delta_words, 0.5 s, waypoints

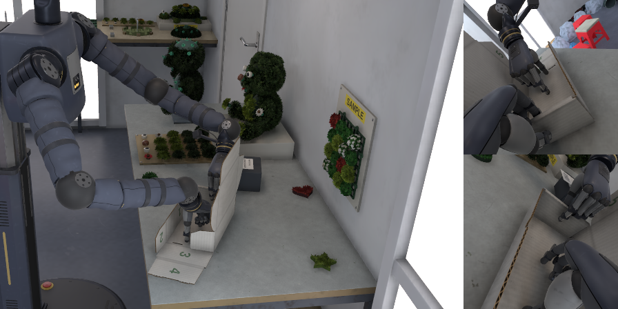R -38 1022 1523, 0 100 0, 40 -1 92, 49, tips 16 2 124, 15 89 125, 6 44 75, -9 40 66, -21 39 60. L 12 987 1673, -3 98 -20, 17 20 96, 2, tips 15 -34 124, 16 -58 125, 6 -44 69, -10 -41 63, -21 -40 57. Base. Camera 1038, 3 45 89, 100 -7 0

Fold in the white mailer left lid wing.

R left 2 down 20 near 6 tipnear 1 tipleft 1 open 1t499501500i498504500m500500501r500500500l500500499 L right 3 up 28 away 5 tipaway 5 ccw 1 open 14t500512500i499487501m500500505r500500502l500501503 B500500500
